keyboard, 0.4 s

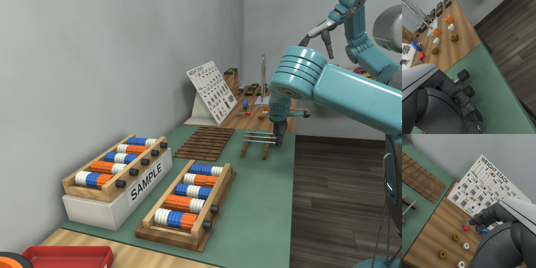R 447 130 1077, 0 100 0, -88 0 47, 96, tips 15 -12 123, 21 106 124, 4 106 125. L 271 418 910, 0 100 0, -16 0 -99, 7, tips 15 -31 125, 16 -62 126, 6 -44 74. Base. Camera 447, -3 37 93, 100 7 0

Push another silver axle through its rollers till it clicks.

L> r6 x7 thumb 2 -14 -4 index 2 12 -5 middle 0 -1 -5
